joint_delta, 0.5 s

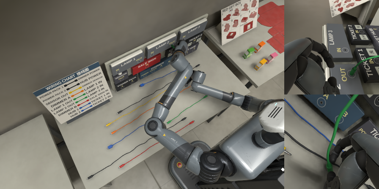R joints 17 25 -32 97 -3 -71 47, 609 -189 16, 6 -9 -99, 99 -13 7, 8, tips 17 29 107, 25 61 109, 6 44 70, -13 40 62. L joints 68 29 -55 93 39 -44 -17, 691 -121 326, 76 -8 -64, -7 98 -20, 9, tips 17 -29 107, 25 -64 109, 6 -44 75, -13 -40 67. Torso joints 641. Base. Camera 185 489 1279, 35 -25 -90, -58 -81 0

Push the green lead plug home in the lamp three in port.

R499498498498496502502495t501505500i500498500m500500505r500500504 L500500500500500500500501t500500500i500500500m500500500r500500500 B500500500
